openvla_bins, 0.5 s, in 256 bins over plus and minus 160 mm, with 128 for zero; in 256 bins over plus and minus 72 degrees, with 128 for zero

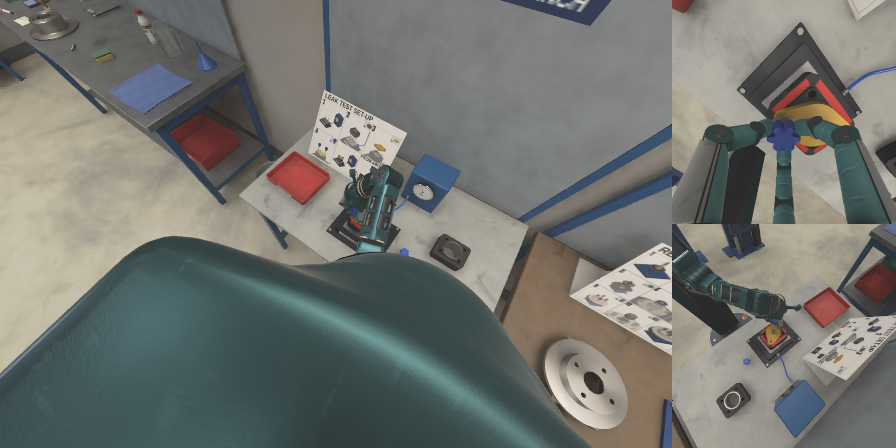R 74 -43 830, 0 42 91, 95 29 -13, 25, tips 0 -21 151, 18 10 150, -18 10 150. Base. Camera 903, 0 -43 -90

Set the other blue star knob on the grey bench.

128 126 125 127 115 99 17 128 129 127 127 127 126 129 128 126 128 128 128
